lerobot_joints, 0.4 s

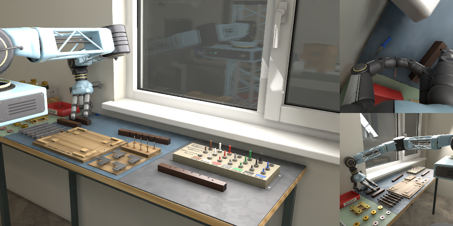R joints 7 89 73 78 94 -90 40, 725 312 6, -9 -27 -96, -86 -47 21, 0, tips 0 -13 157, 30 117 164, 0 9 160, -30 117 164. Torso joints 513. Camera -449 -945 509, 80 53 -27, 55 -83 2
{"j1.pos": 6.8, "j2.pos": 89.3, "j3.pos": 73.4, "j4.pos": 78.1, "j5.pos": 93.8, "j6.pos": -90.2, "j7.pos": 40.4, "grip.pos": 0, "thumb_x.pos": 0.0, "thumb_y.pos": -13.1, "thumb_z.pos": 157.3, "index_x.pos": 30.3, "index_y.pos": 116.7, "index_z.pos": 164.0, "middle_x.pos": 0.0, "middle_y.pos": 9.1, "middle_z.pos": 160.1, "ring_x.pos": -30.3, "ring_y.pos": 116.6, "ring_z.pos": 164.0, "t1.pos": 512.6}

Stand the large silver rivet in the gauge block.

{"j1.pos": 6.9, "j2.pos": 88.7, "j3.pos": 73.7, "j4.pos": 78.3, "j5.pos": 94.4, "j6.pos": -90.7, "j7.pos": 40.4, "grip.pos": 0, "thumb_x.pos": 0.0, "thumb_y.pos": -9.5, "thumb_z.pos": 155.5, "index_x.pos": 30.3, "index_y.pos": 105.3, "index_z.pos": 171.6, "middle_x.pos": 0.0, "middle_y.pos": 0.1, "middle_z.pos": 155.2, "ring_x.pos": -30.3, "ring_y.pos": 105.2, "ring_z.pos": 171.6, "t1.pos": 512.6}
